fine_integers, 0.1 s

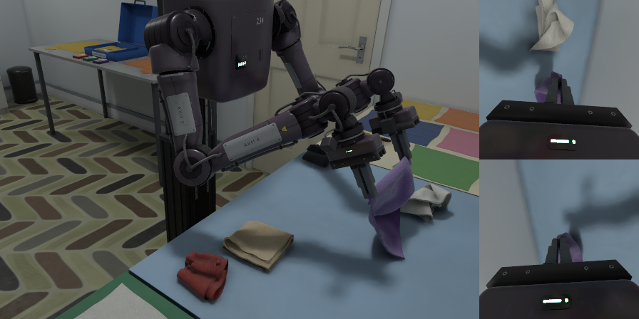R 545 -103 982, 49 0 -87, -87 -3 -49, 4. L 549 142 982, 48 0 -88, 87 -5 48, 6. Base. Camera 759 -871 1425, -54 72 -45, 80 61 2
54548,-10263,98238,-19657,19090,-5095,384,54938,14225,98239,19889,18932,5098,596,0,0,0

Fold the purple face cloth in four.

54471,-10332,98935,-19199,19254,-5224,0,54577,14253,98931,19307,19229,5106,0,3,0,3
